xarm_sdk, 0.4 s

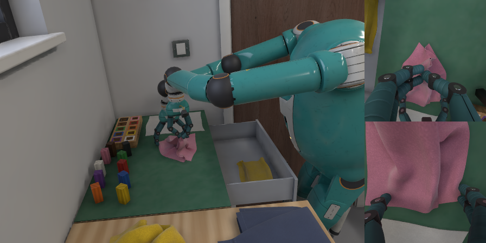R 603 -81 816, 2 -1 -100, 89 45 1, 123, tips 0 -72 145, 12 68 147, -12 68 147. L 533 46 898, 1 0 -100, 89 46 1, 0, tips 0 2 144, 12 -10 144, -12 -10 146. Base. Camera 307 1049 1415, 19 -89 -41, -98 -16 -10
right.set_servo_cartesian([602.5, -80.8, 815.6, 179.2, 0.8, 116.8])
right.set_gripper_position(826)
right.move_thumb(0.0, -71.8, 145.1)
right.move_index(11.5, 67.6, 146.7)
right.move_middle(-11.5, 68.1, 146.6)
left.set_servo_cartesian([533.3, 46.1, 898.2, 179.4, 0.2, 117.3])
left.set_gripper_position(0)
left.move_thumb(0.0, 1.8, 143.9)
left.move_index(11.5, -9.9, 144.4)
left.move_middle(-11.5, -10.4, 145.7)
base.move(0.0, 0.0, 0.0)

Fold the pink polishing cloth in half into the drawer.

right.set_servo_cartesian([598.5, -84.0, 814.1, 176.4, 1.2, 114.9])
right.set_gripper_position(830)
right.move_thumb(0.0, -73.0, 145.4)
right.move_index(11.5, 70.2, 146.7)
right.move_middle(-11.5, 70.5, 146.8)
left.set_servo_cartesian([533.3, 46.0, 897.9, 179.4, 0.2, 117.3])
left.move_thumb(0.0, -11.9, 136.5)
left.move_index(11.5, -3.0, 142.1)
left.move_middle(-11.5, 1.6, 140.7)
